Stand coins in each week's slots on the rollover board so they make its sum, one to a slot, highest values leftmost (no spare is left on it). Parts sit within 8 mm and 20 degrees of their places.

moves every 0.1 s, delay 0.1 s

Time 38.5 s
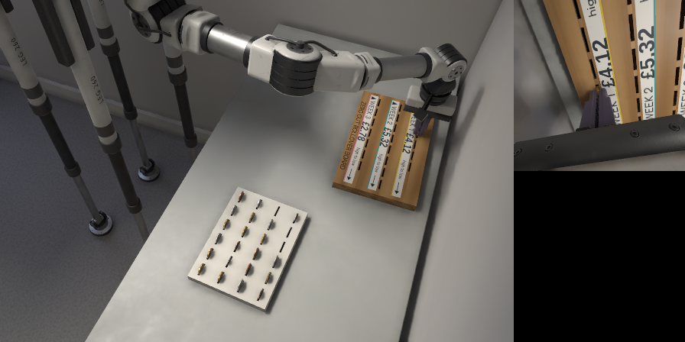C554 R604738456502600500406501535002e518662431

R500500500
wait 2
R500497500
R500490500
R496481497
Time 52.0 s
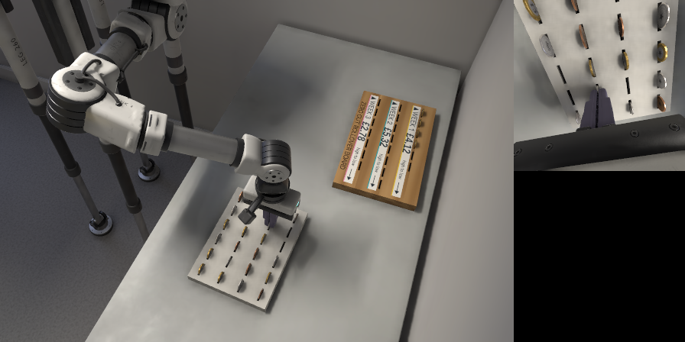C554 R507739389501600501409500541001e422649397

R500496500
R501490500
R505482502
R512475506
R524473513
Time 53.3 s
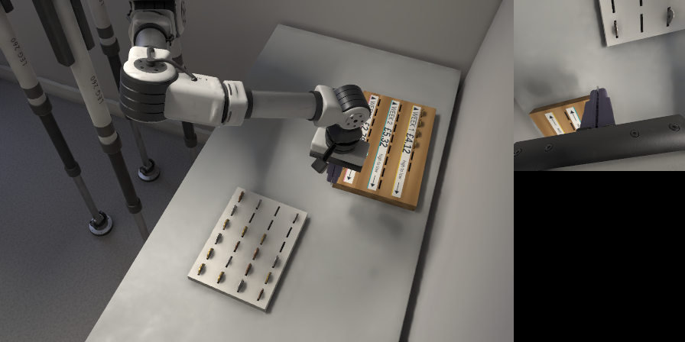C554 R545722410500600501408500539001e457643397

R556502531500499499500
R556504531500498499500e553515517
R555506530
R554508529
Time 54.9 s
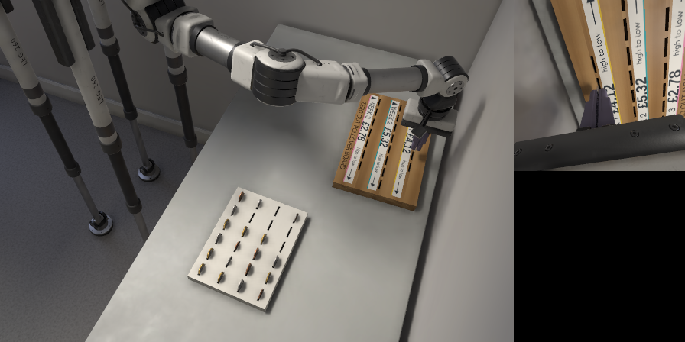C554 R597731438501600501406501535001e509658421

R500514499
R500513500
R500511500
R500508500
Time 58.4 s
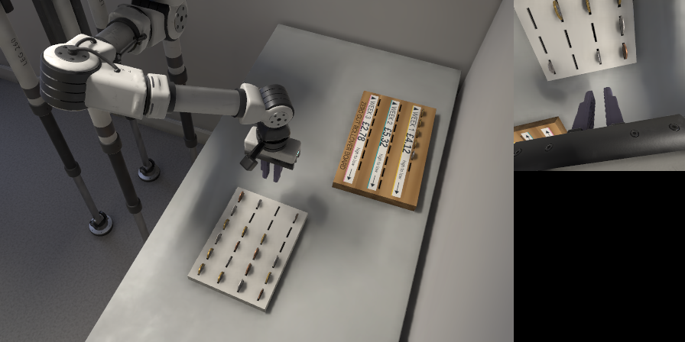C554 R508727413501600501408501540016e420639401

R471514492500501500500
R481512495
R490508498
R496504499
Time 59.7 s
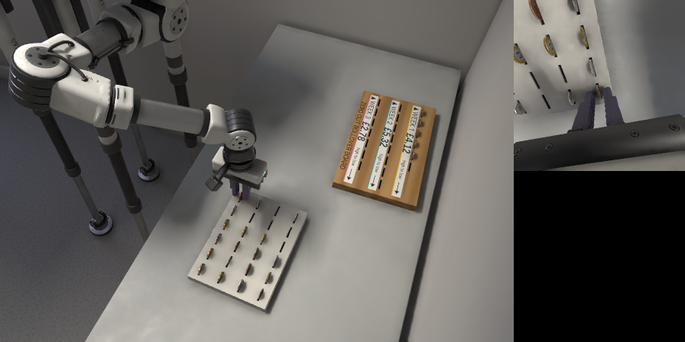C554 R490739408501600501409500541016e407643404

R500500500
hold
R500499500500500500484
hold
R500500500
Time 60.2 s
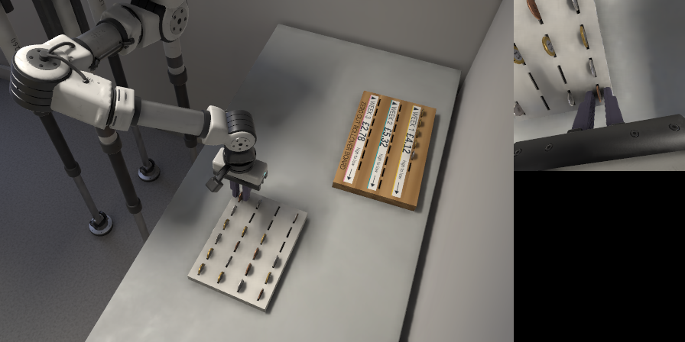C554 R490739408501600500409500541016e407644404

hold
hold
hold
R500499500
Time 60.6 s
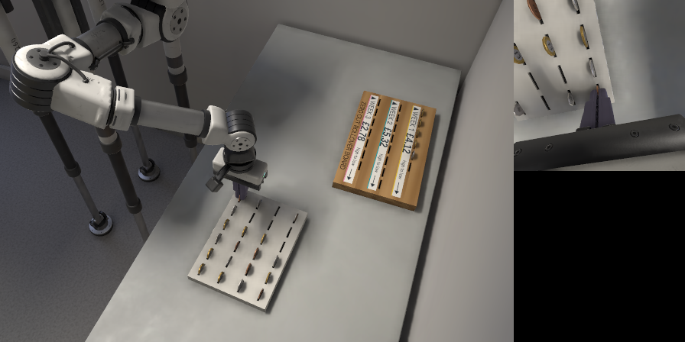C554 R490739408501600500409500541001e407643404

R500494500
R502486500
R509478502
R519474504e510502495
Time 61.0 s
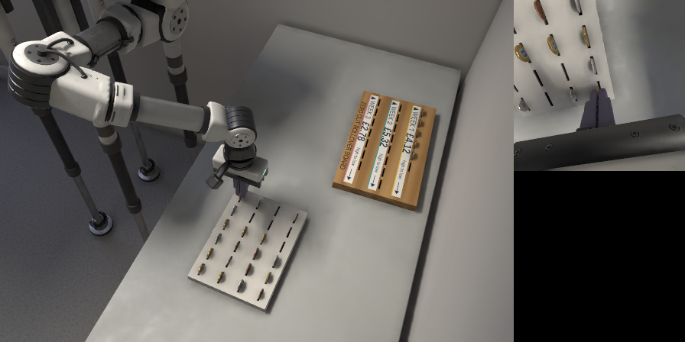C554 R491736408501600500409500541001e407642405

R535474507e524511487
R549478510501499500500e541509482
R559483512
R563487513500499500500
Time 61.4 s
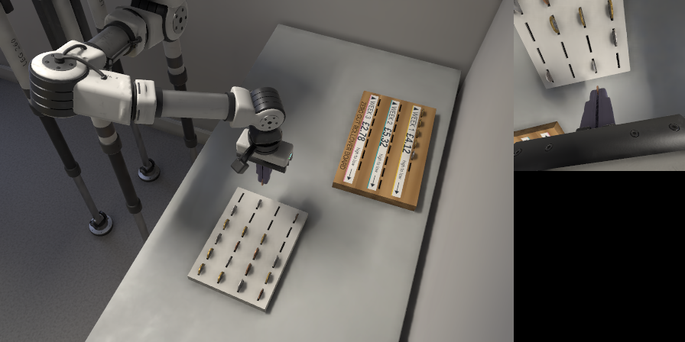C554 R507726411501600501409500540001e417643401

R565492514
R565494514500498500500
R565497514
R566499514500499499500
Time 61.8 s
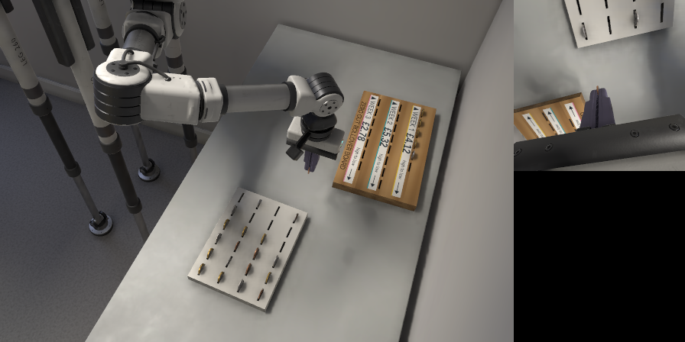C554 R533722417500600501408499539001e444643396

R566502515500499499500
R565503514
R565505513
R564507513500499499500
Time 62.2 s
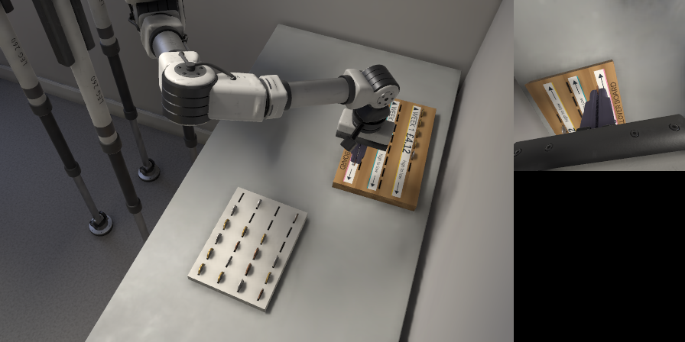C554 R560723422500600501407500538001e470647399

R561510513
R556512511499499499500
R547514509499499499500
R537514507
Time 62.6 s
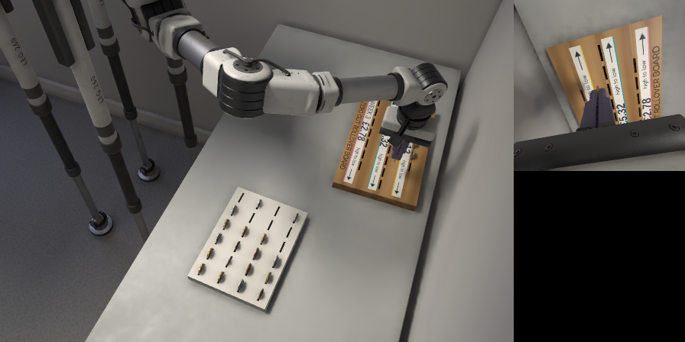C554 R584726428501600501407500536001e494653409

R524513503500499500500
R514511501
R506506500
R502502500
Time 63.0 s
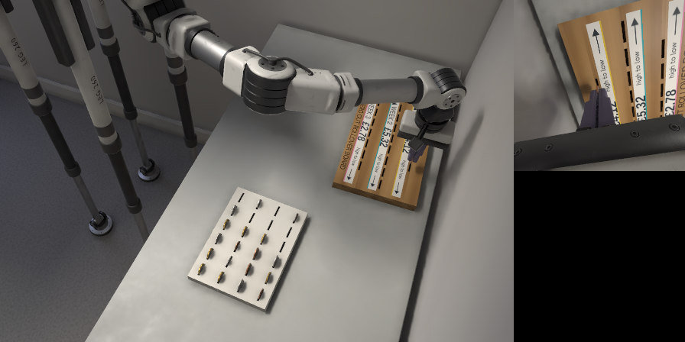C554 R594731429500600501406500535001e505659416

R500500499499500499500
hold
R500500500
R500501500
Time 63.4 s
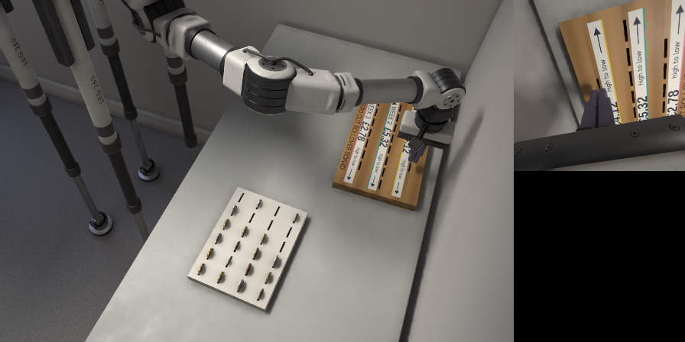C554 R594731429501600500406501535001e505659416

R500506500
R500511499
R501513500
R501512500
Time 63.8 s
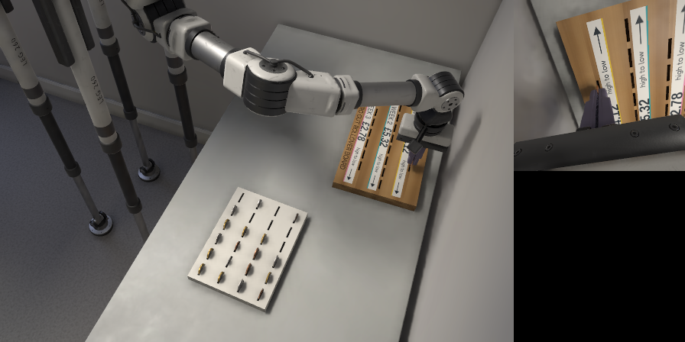C554 R594734429501600500406501535001e505660416

R500510500
R500508500
R500505500
hold
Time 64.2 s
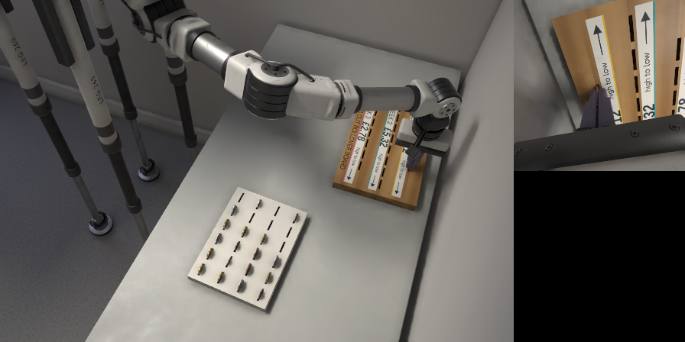C554 R594738429501600500406501535001e505662417

hold
R500501500501500500515
hold
R500501500500500500500
hold
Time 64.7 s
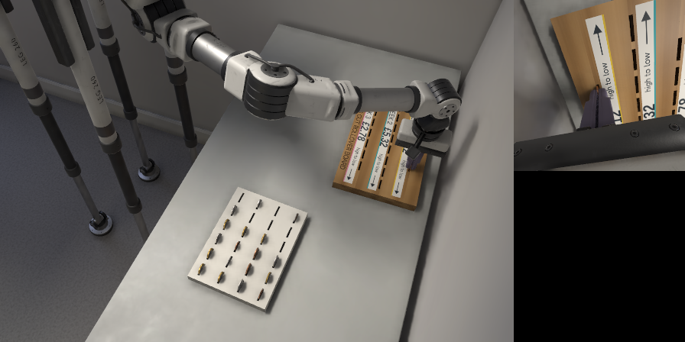C554 R594738429501600501406501535001e505663416

hold
hold
R500496500
R500490500
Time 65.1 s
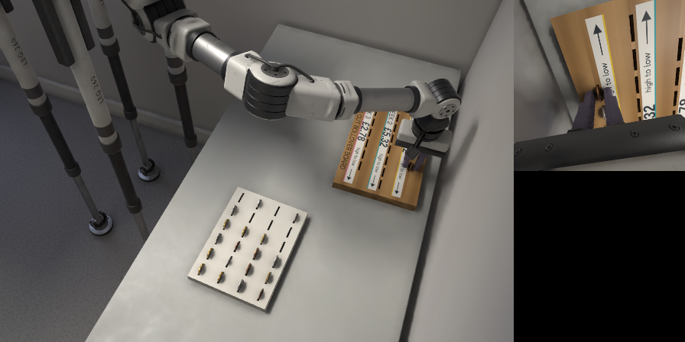C554 R594738429501600501406501535016e505663417

R496482498
R489475494
R476473486e474485481
R462475478500501500500
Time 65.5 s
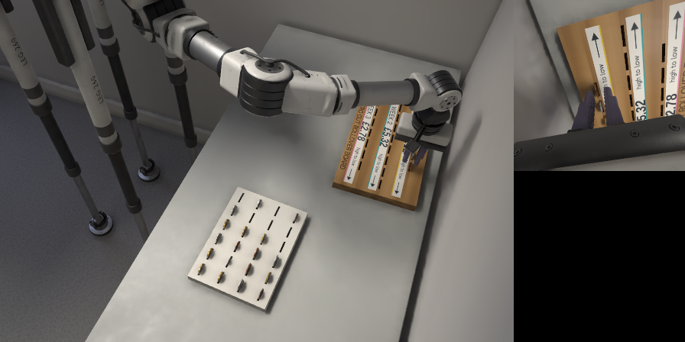C554 R591730428501600500406501535016e503659415

R451481472
R446487470
R444493470500501501500
R443497469501502501500
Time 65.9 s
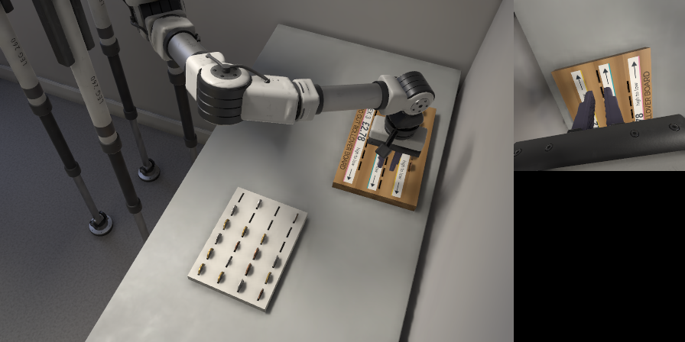C554 R574724418502600500407501536016e485652404

R443499469
R443501469
R443502469500501500500
R443504469
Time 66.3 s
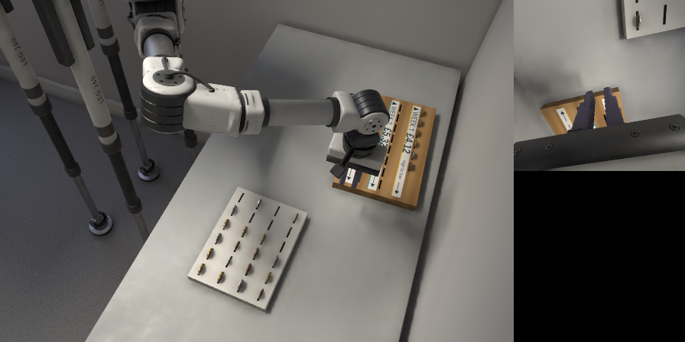C554 R551723406501600501407501538016e461649396

R443506469500501501500
R443509469500501501500
R445511470
R448512471500501500500
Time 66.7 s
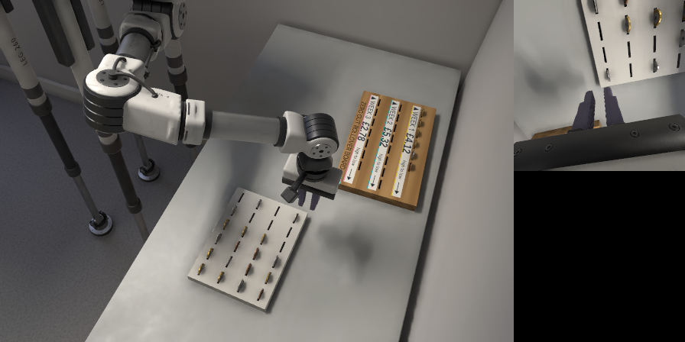C554 R524726391501600500408501539016e438647395

R454513475500501501500e459507506
R462514480500502501500
R473514486
R483512491
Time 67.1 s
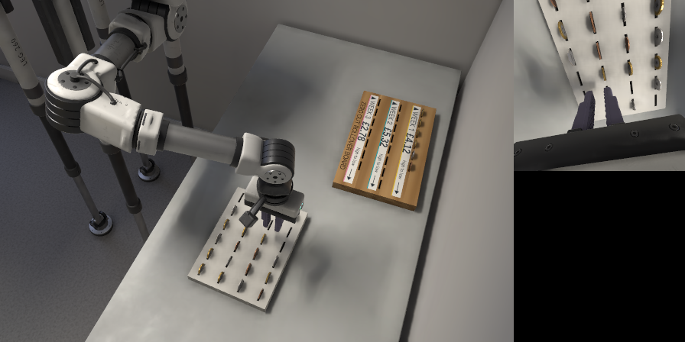C554 R507731382501600501409500541016e421650398

R491508495
R497504497
hold
R500500500
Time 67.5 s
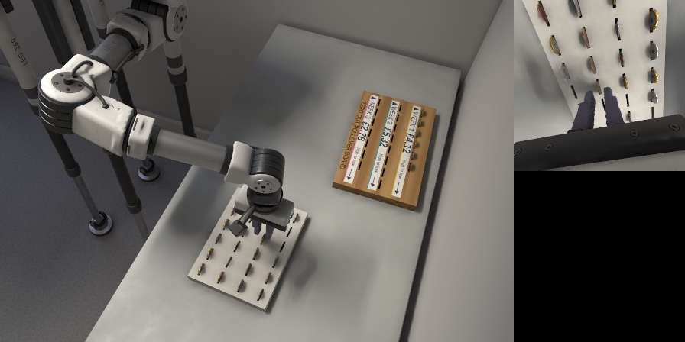C554 R503734380501600501409500541016e418651398

hold
R500503500
R501509500
R501512500
R500512500
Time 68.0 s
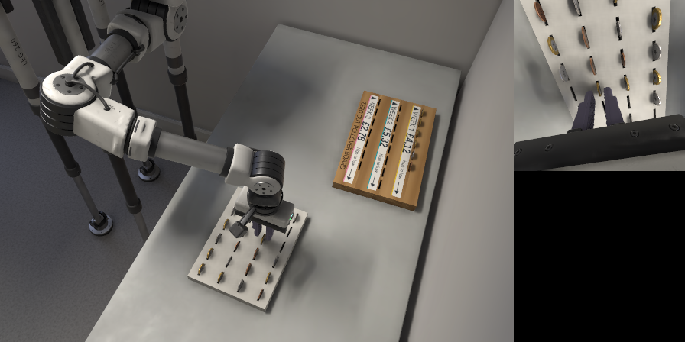C554 R503736380500600500409500541016e418652398

R500508500
R500504500
hold
hold
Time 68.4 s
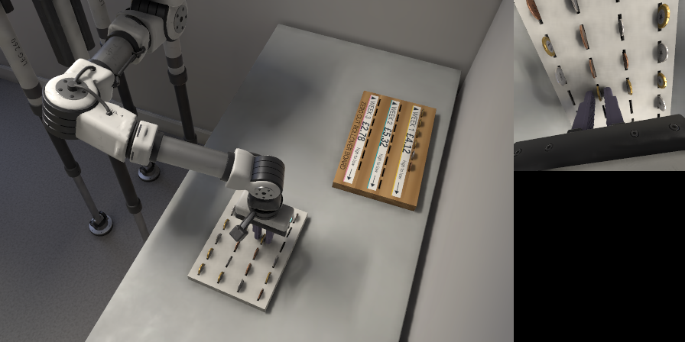C554 R503739380500600500409500541016e419654398

R500500500500500500484
hold
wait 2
R500499500
R500493500
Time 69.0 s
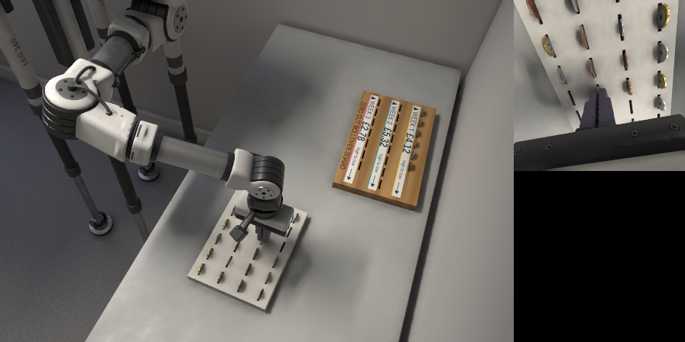C554 R503739380500600500409500541002e419654398

R501486501
R507478507
R514473515
R525473526
